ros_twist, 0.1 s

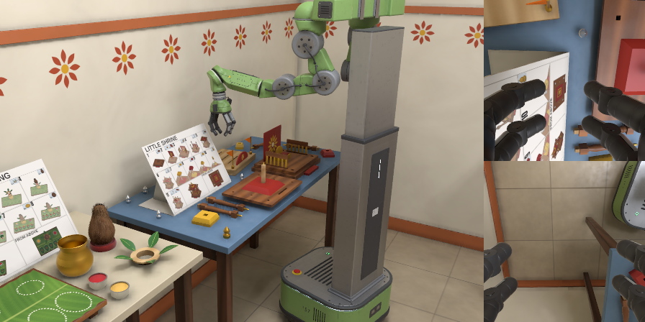R 181 -563 266, 0 0 -100, -26 97 0, 93, tips 18 -55 147, 18 55 147, -18 54 147, -18 -54 147. L 414 360 244, -9 -3 -100, -96 -25 9, 33, tips 19 24 146, 18 -25 147, -18 -25 147, -18 25 146. Base. Camera -1184 1826 895, 67 -66 -34, -70 -71 0

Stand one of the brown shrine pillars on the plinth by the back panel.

right_twist: {linear: {x: 0.000, y: 0.000, z: 0.000}, angular: {x: 0.00, y: 0.00, z: 0.00}}
right_gripper: {position: 0.094}
right_thumb: {thumb_x: 0.000, thumb_y: 0.000, thumb_z: 0.000}
right_index: {index_x: 0.000, index_y: 0.000, index_z: 0.000}
right_middle: {middle_x: 0.000, middle_y: 0.000, middle_z: 0.000}
right_ring: {ring_x: 0.000, ring_y: 0.000, ring_z: 0.000}
left_twist: {linear: {x: -0.153, y: 0.220, z: -0.051}, angular: {x: -0.02, y: 0.00, z: 0.73}}
left_gripper: {position: 0.034}
left_thumb: {thumb_x: 0.000, thumb_y: 0.000, thumb_z: 0.000}
left_index: {index_x: 0.000, index_y: 0.000, index_z: 0.000}
left_middle: {middle_x: 0.000, middle_y: 0.000, middle_z: 0.000}
left_ring: {ring_x: 0.000, ring_y: 0.000, ring_z: 0.000}
cmd_vel: {linear: {x: 0.000, y: 0.000}, angular: {z: 0.00}}
